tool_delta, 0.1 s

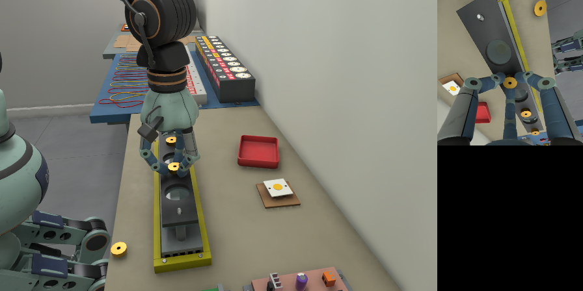R -76 310 434, 0 100 -1, -75 1 66, 19, tips 0 -18 147, 16 9 146, -15 9 147. Base. Camera 414, 1 52 85, 100 -1 0

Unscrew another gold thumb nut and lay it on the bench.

R500500497500500500485t500511495i490493495m510492494 B500500500
